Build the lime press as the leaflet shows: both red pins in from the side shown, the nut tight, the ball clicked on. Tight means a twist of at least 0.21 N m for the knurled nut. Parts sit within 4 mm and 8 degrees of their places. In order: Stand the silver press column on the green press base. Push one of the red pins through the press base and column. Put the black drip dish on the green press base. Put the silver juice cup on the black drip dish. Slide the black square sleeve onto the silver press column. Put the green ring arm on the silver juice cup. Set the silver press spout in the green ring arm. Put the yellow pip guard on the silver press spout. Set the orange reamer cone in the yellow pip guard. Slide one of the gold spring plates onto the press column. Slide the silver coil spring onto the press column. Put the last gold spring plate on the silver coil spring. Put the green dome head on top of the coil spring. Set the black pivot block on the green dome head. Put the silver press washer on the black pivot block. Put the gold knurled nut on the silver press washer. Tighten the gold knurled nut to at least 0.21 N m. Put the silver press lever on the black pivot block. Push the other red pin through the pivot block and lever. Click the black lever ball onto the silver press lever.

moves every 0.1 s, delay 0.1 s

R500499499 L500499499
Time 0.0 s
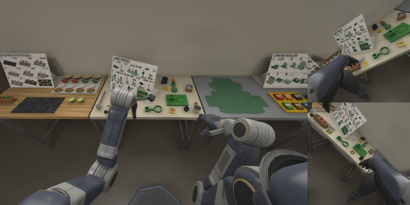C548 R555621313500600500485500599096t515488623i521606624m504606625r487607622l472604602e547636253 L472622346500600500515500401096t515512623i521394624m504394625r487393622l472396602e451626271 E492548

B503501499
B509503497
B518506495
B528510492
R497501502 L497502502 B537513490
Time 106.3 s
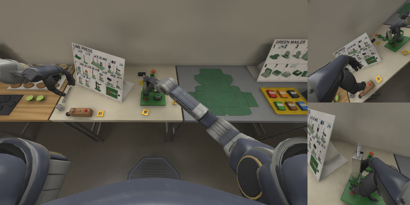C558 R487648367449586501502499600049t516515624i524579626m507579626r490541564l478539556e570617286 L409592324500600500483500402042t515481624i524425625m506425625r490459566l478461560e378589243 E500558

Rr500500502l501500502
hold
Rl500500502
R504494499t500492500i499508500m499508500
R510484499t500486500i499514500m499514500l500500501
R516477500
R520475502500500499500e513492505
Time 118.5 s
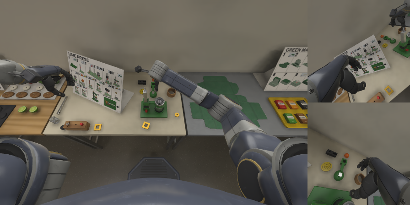C558 R506634366497600500526501597072t515503624i524590625m506590625r490540565l479539560e569600302 L409592323500600500483500402042t515481624i524425625m506425625r490459566l478461560e378588241 E500558

hold
hold
hold
hold
hold
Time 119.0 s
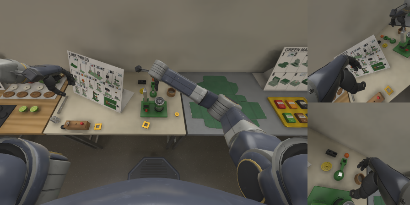C558 R506634367498600500526501597072t515503624i524590625m506590625r490540565l479539560e568600303 L409592324500600499483500402042t515481624i524425625m506425625r490459566l478461560e378588242 E500558

hold
hold
Rt500498500i498503500m500492498
Rt500493500i495509500m499474489
Rt501488500i494511500m499457466
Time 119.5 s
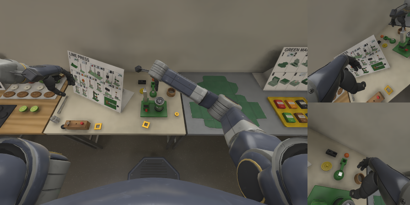C558 R506634367498600500526501597072t515502624i524591625m506588625r490540565l479539560e568600304 L409592324500600500483500401042t515481624i524425625m506425625r490459566l478461560e378589243 E500558

Rt501488499i494510499m500464459
Ri496506498m501482468
hold
Rm501498493
Rt500499500m500500494
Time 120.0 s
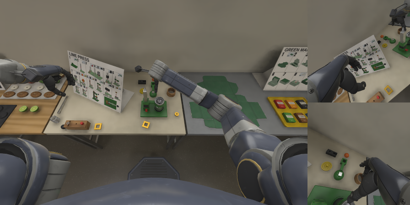C558 R506634367498600500526501597070t515488623i516602625m506544580r490540565l479539560e568600304 L409592324500600500483500402042t515481624i524425625m506425625r490459566l478461560e378589243 E500558

hold
hold
R496502503500497502500t499506501i499495500
R490505507500493505500t499514501i499488500
R484510512500489507500t500514501
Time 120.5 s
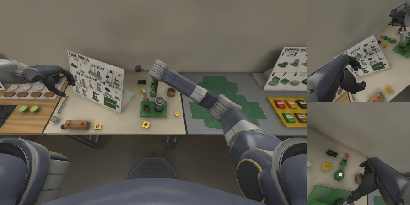C558 R505634368496600500524501597068t515488623i515600626m506544574r490540565l479539560e568600304 L409592324500600500483500402042t515481624i524425625m506425625r490459566l478461560e378589243 E500558

R480514516501487508500t500510500
R478518518501487509500t500508499i500492499
R477522519501487509500t500511500i500488500
R476524519501486509500t500511500i500487500
R475526518501486509500t500511500i500488500
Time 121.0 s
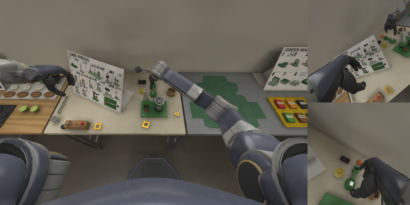C558 R493643377483598497501503600041t515508624i515583625m506544574r490540565l479539560e565601303 L409592324500600500483500401042t515481624i524425625m506425625r490459566l478461560e378589243 E500558

R476526514501486509500t500510500i500489500
R478525508501487509500t500509500i500495500
R483520503501490508500t500509500i500495500
R488514500501493505500t501502499i501494499
R494507499501497503500t500501500i500497500
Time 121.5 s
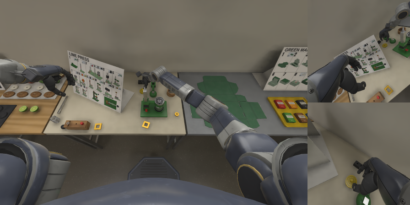C558 R480656383469595492477501597019t515523625i515570625m506543574r490540565l479539560e557602304 L409592324500600500483500401042t515481624i524425625m506425625r490459566l478461560e378588242 E500558

Rt500504499i500497499
Rt501512498i501491498m500500498r500501498l500501498
R502499498500500500500t500501500i500499500m500500501r500500501l500501500
Rt501505499i501494499m500500499r500500499l500500499
R501501499t499495501i499506501m500500501r500500502l500500501
